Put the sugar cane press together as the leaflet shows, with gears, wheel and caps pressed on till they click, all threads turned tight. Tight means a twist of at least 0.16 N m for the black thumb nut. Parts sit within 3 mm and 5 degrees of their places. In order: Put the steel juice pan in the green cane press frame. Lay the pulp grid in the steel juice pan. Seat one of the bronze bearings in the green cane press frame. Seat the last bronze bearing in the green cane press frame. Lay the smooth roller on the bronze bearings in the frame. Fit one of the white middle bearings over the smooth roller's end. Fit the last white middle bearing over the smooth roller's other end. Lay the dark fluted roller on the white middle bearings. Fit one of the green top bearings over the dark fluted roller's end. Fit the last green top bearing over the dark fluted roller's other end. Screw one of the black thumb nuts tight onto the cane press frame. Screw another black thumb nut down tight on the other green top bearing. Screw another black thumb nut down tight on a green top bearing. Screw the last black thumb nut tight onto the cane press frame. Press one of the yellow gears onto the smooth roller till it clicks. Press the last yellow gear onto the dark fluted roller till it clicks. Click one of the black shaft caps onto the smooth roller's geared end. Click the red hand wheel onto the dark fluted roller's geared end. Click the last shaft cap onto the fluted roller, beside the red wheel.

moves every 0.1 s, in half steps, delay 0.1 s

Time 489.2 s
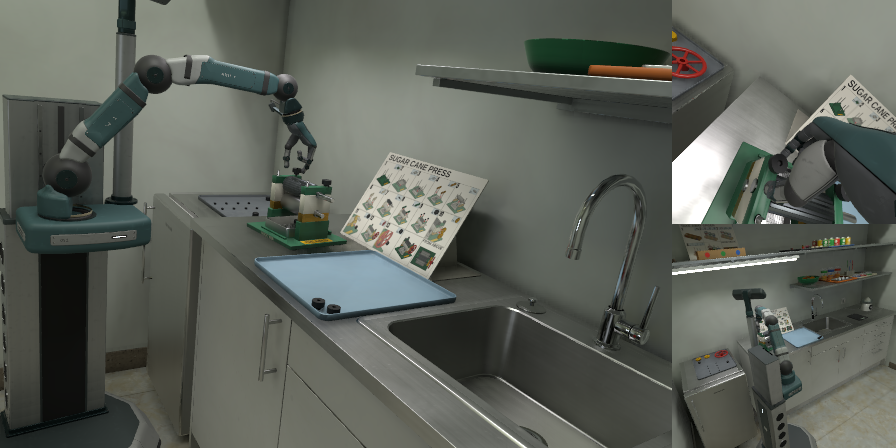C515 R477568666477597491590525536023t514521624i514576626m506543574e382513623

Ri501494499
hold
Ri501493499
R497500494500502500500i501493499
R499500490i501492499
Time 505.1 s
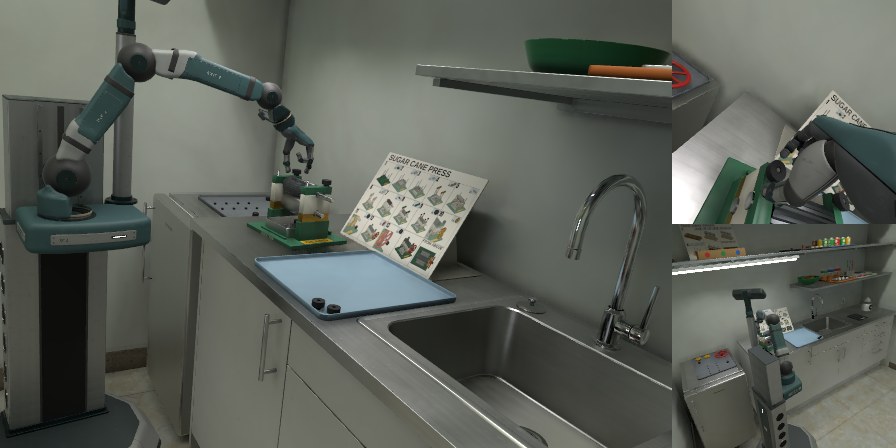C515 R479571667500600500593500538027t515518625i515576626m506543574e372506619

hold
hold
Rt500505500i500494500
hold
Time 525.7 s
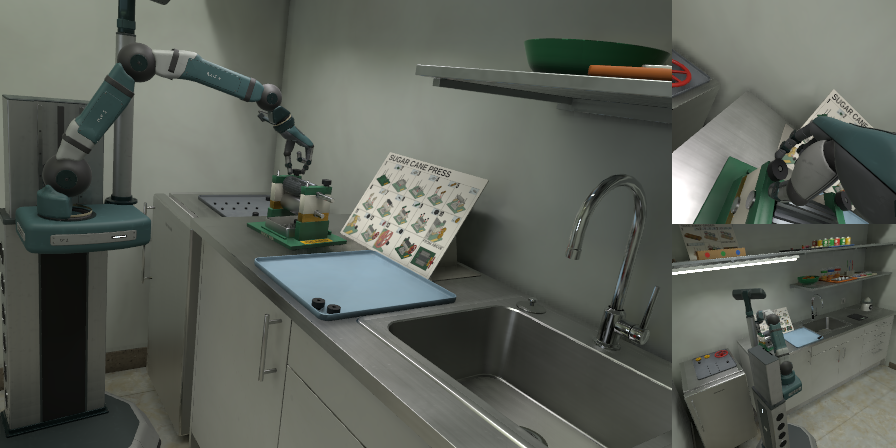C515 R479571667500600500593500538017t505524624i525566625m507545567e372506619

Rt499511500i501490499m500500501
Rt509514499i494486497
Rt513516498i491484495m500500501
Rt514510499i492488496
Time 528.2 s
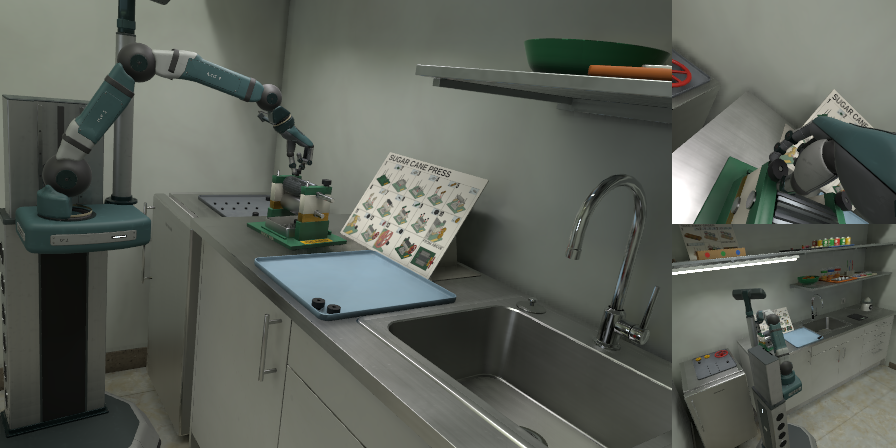C515 R479571668500600500593500538003t500533624i528557625m507545570e372506619

Rt515510498i494488495
Rt516511498i493488495
Rt517511497i493488494
hold
Rt518512496i495487494
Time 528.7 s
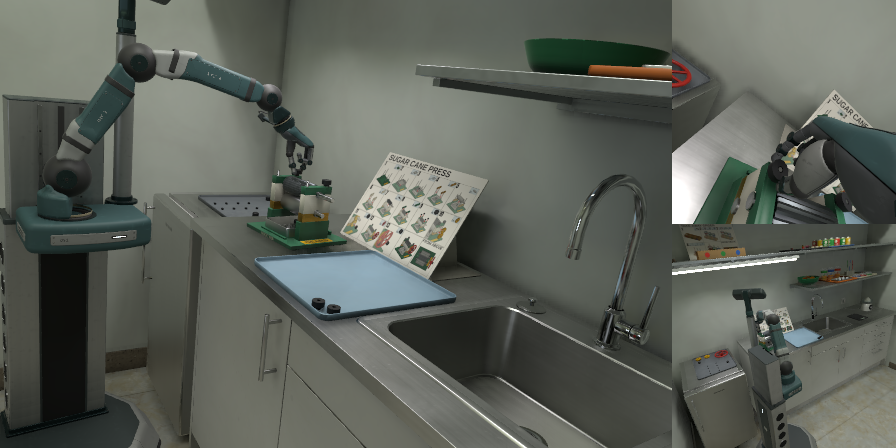C515 R479571668500600500592500538005t501532623i524559625m507545570e372506619

Ri496487495
Rt514513497
Rt511508499i498494498
Rt509497501i500504500
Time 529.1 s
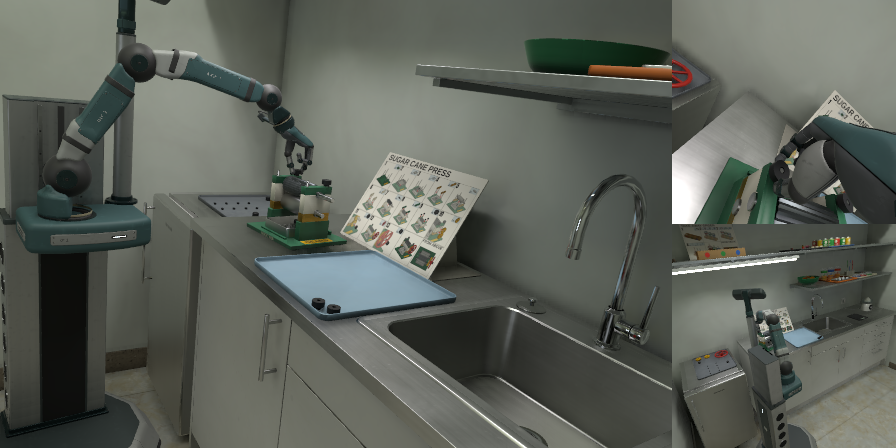C515 R479571668500600500592500538009t504529623i519561625m507545570e372506620

R501498492t508493501i500508500
Rt507494501
Rt504496500i499504500
Rt503498500i498501500
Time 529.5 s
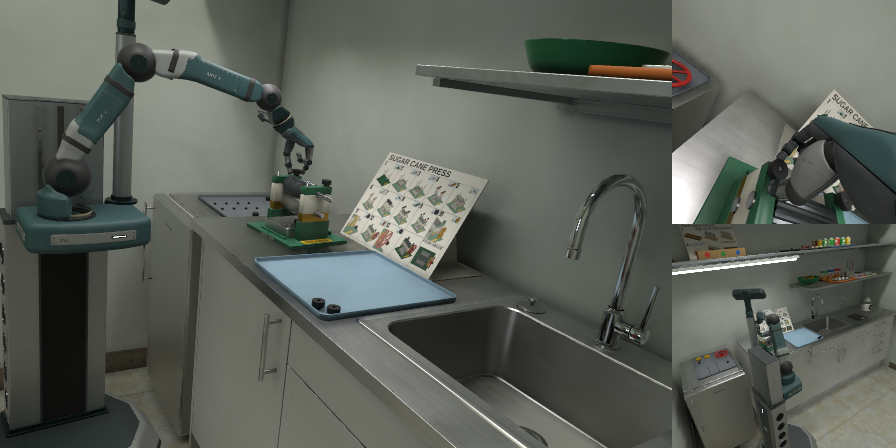C515 R479571667500600500593500538018t512523624i518567625m507545570e372506619

Ri497500500
Rt500501500i500501500
Rt500501500i499502500m500499503
R498500502t501502500m499499504
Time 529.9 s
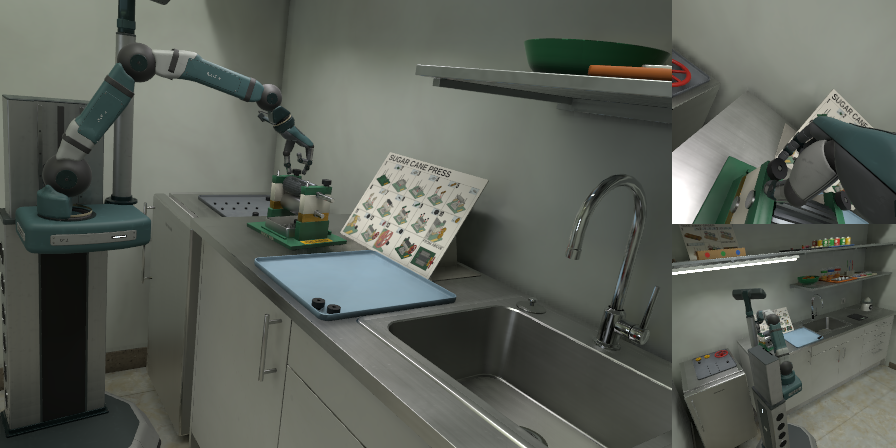C515 R479571667500600500593500538020t514522624i516568625m507545570e372506619

Rt501499500i498503500
hold
hold
hold
R500502500
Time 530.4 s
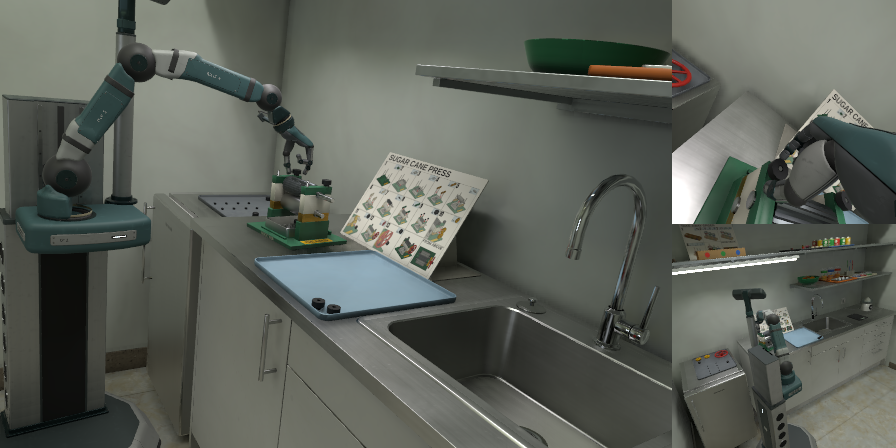C515 R479571667500600500593500538021t515521624i515572625m506544574e372506619

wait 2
R500502498
hold
R500502500
hold
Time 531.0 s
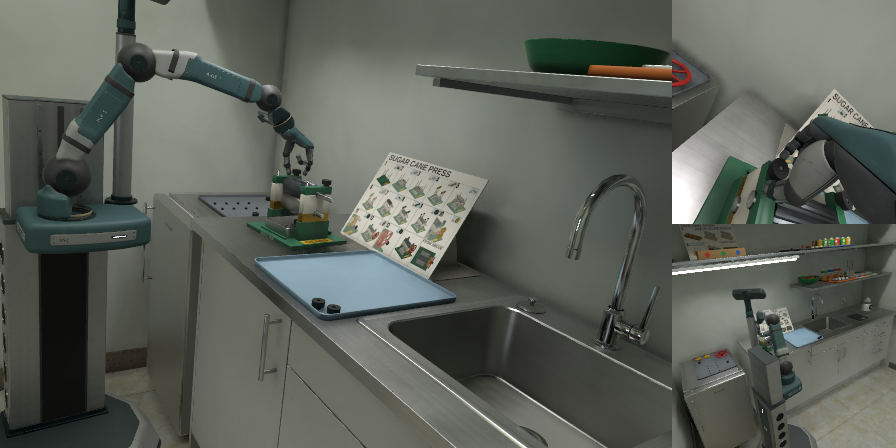C515 R479572667500600500593500538021t515521624i515572625m506544574e372506619

hold
hold
R500504500
hold
R500500500
Rt501500501
hold
R500500498
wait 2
Rt500507500i500496501
Ri500496500
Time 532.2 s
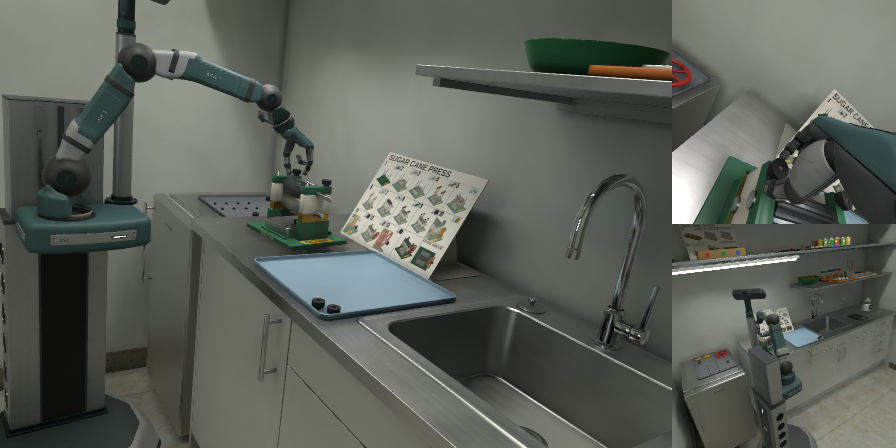C515 R479572667500600500593500538021t515522625i515572625m506544574e372506619

Ri500495500
Rt500502499i500494499
Ri500495500
Ri500496500
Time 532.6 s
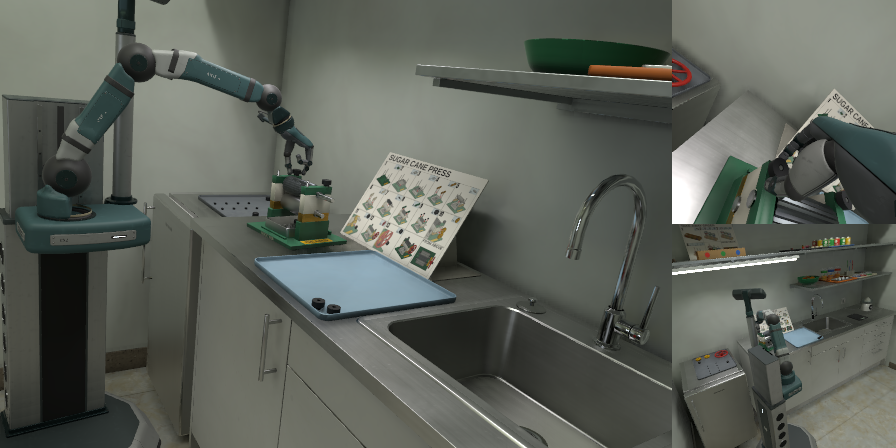C515 R479571667500600500593500538015t515526625i515567625m506544574e372506619

Rt500507499i500497499
Rt501513497i501492497m500500497
R500502500t501518495i502487495
R500504500t501518495i502486496m500500497
Ri502487496m500500497
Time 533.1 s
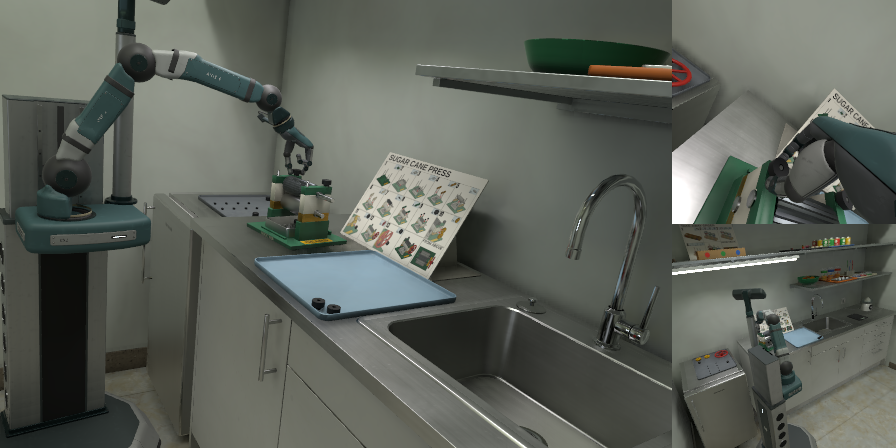C515 R479572667500600500593500538012t515527624i515565625m506544571e372506619

R502502500m500500497
Rm500500497
R500504500m500500497
R500504500500500500500
Rm500500497
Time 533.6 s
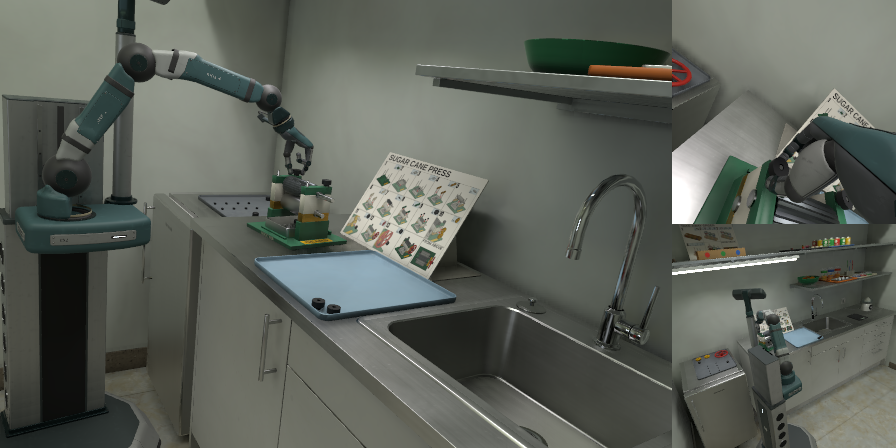C515 R479572667500600500593500538012t515528624i515565625m506544568e372506619

hold
Rm500500497
hold
hold
R502502500m500501499
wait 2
R500486500t501511498i502491498
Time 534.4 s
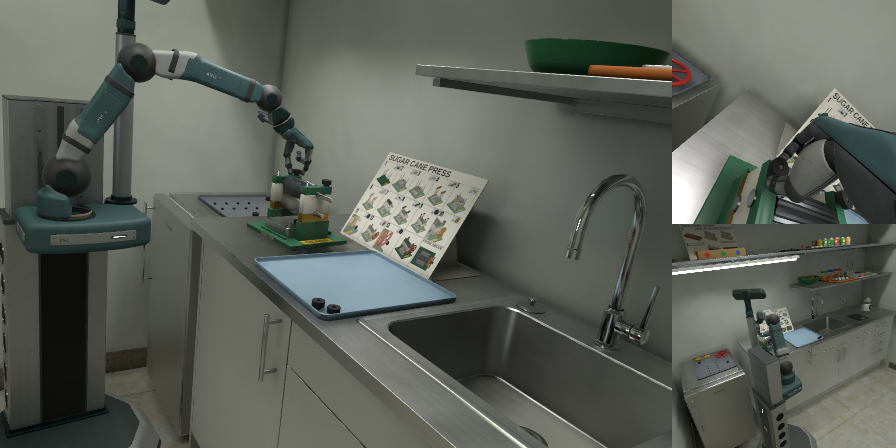C515 R479572667500600500593500538012t515528624i515565625m506545563e373506619

R500474500t500502500i500498500
R500468502t500498500i500501500
R500468502t500497500i499504500
R500484502t501493500i500507500m500499501
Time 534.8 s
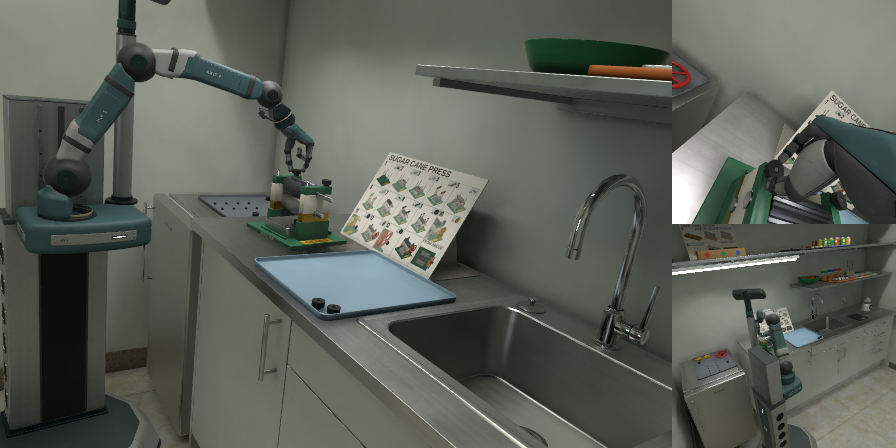C515 R479568667500600500593500538013t515527625i515565625m506545563e372506619

Rt500492500i500508500m500499505
Rm500498507
Rm500500509
Rt500499500i500502501
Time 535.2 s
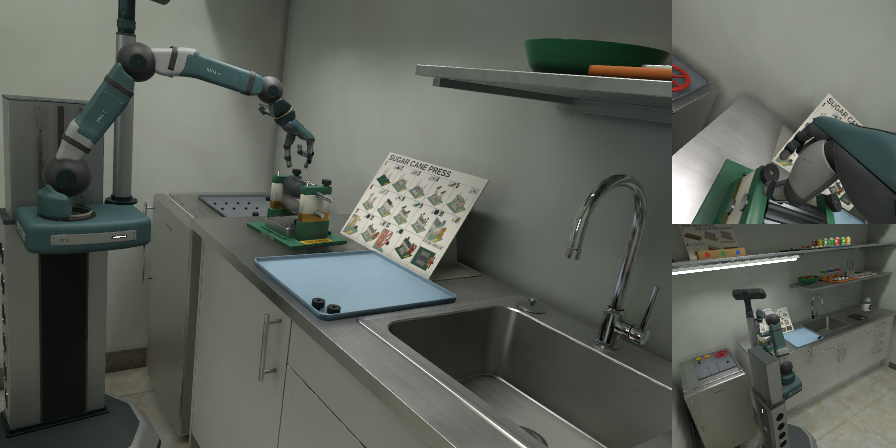C515 R479566667500600500593500538024t515519625i515573625m506543567e372506619

Rm500501504
R500502498i500501500m500500502
R500512498
R500522498
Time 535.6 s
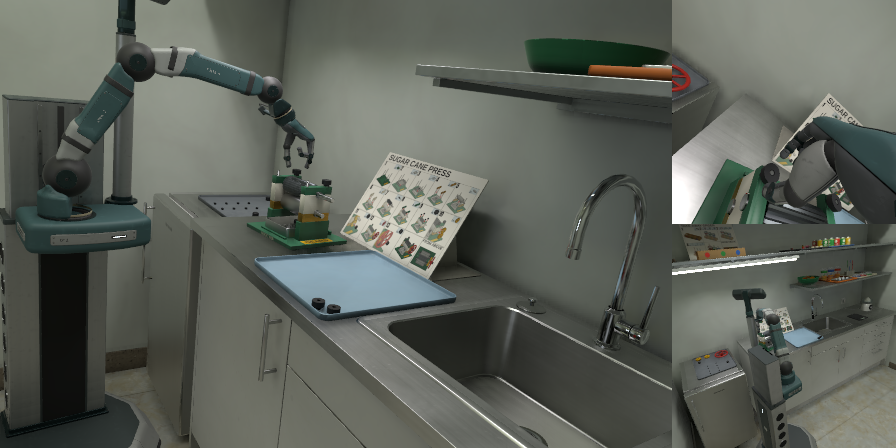C515 R479566667500600500593500538026t515518625i515575626m506544573e372506619

R500524500
R500518500500498500500
R498510500
R500504500500500500500
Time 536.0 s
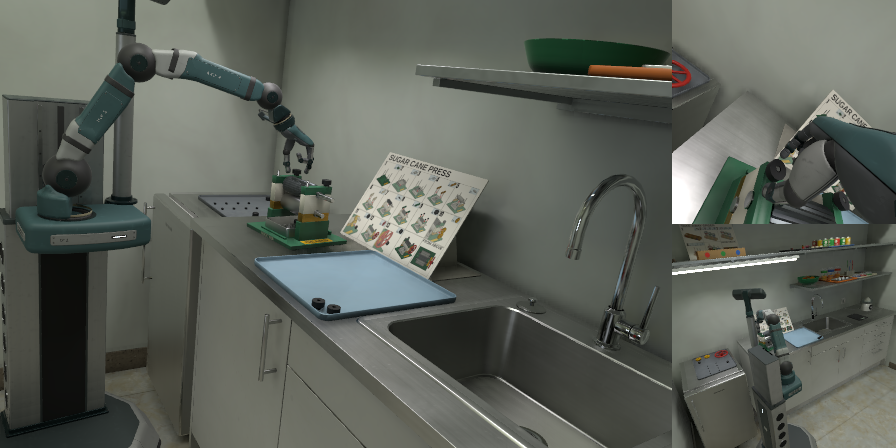C515 R479571667500600500592500538026t515518625i515575625m506543574e372506619

R500500500
hold
hold
Rt500506500i500496500
hold
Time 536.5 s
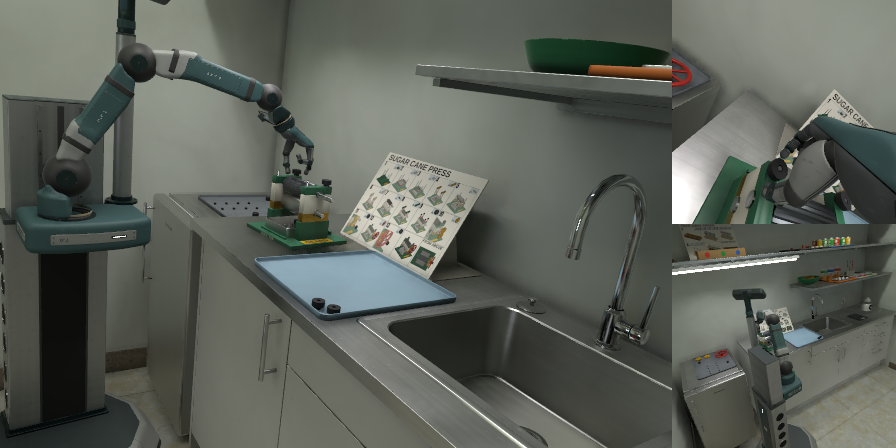C515 R479571667500600500592500538026t515518625i515575625m506543574e373506619

Ri500496500
Rt500505500i500496500
Rt500504500i500496500
Rt500504500i500496500
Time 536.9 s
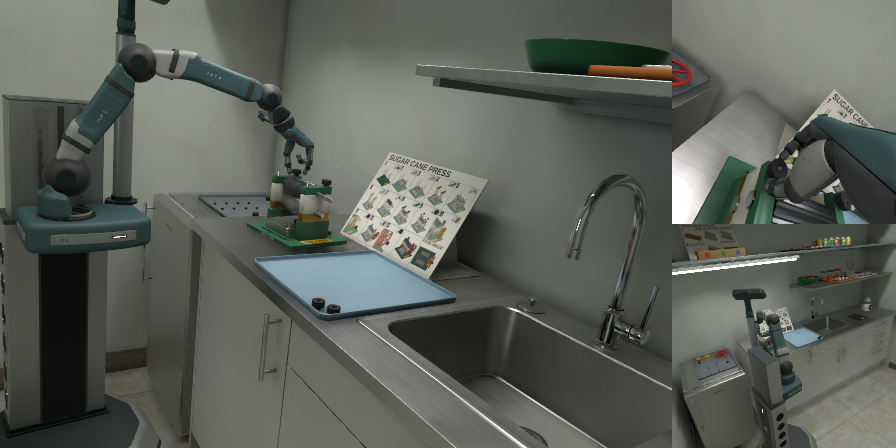C515 R479571667500600500592500538017t515525625i515570625m506543574e373506619

Rt500499500i500496500
Ri500496500
Ri500496500
Ri500496500
Rt500504499i500498499
